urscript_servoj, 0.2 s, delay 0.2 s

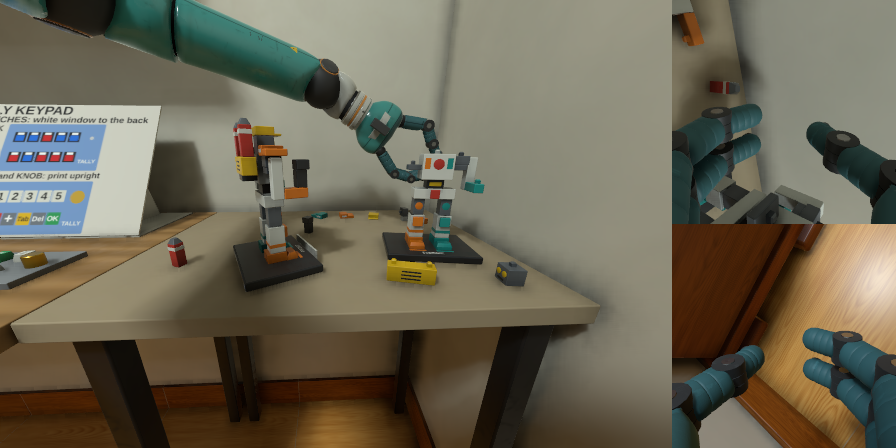R joints 41 -11 146 43 86 24 89, -127 -243 275, -62 -1 -78, 52 74 -42, 25, tips 0 -22 145, 12 21 147, -12 21 147. L joints 117 57 -90 83 -42 27 -55, 661 -13 924, 30 -79 -54, 4 -56 83, 30, tips 0 24 145, 12 -23 146, -12 -23 147. Torso joints 371. Base. Head 16 17. Camera 183 26 938, 92 27 -29, 28 -96 0
servoj([0.7177, -0.1994, 2.5512, 0.7568, 1.5007, 0.4105, 1.5448]) # right
rq_move(204) # right
set_thumb([0.000, -0.022, 0.145]) # right
set_index([0.012, 0.021, 0.147]) # right
set_middle([-0.012, 0.021, 0.147]) # right
servoj([2.0338, 0.9925, -1.5775, 1.4405, -0.7385, 0.4780, -0.9568]) # left
rq_move(194) # left
set_thumb([0.000, 0.024, 0.145]) # left
set_index([0.012, -0.023, 0.146]) # left
set_middle([-0.012, -0.023, 0.147]) # left
set_torso([0.371])
set_base([0.000, 0.000, 0.0000])
set_head([0.2835, 0.2989])

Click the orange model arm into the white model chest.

servoj([0.7121, -0.1984, 2.5446, 0.7479, 1.4933, 0.4128, 1.5572]) # right
rq_move(203) # right
set_thumb([0.000, -0.021, 0.146]) # right
servoj([2.1100, 0.9117, -1.7741, 1.2817, -0.4778, 0.4722, -0.3875]) # left
set_head([0.2820, 0.2999])
